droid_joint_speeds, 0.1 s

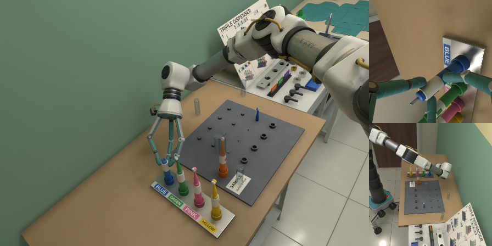R joints 57 82 -99 62 -19 77 -74, 424 -494 953, 17 78 -60, -88 -15 -45, 30, tips 0 -14 199, 24 14 200, -18 12 199. Torso joints 468. Base. Camera 283 50 1610, 8 -74 -67, -99 0 -11

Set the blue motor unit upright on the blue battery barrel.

[0.04, 0.00, 0.01, 0.00, -0.09, 0.01, 0.05, 0.82, 0.000, 0.000, 0.000, 0.016, 0.010, 0.000, -0.016, 0.008, 0.002, 0.000, 0.000, 0.000, 0.00]
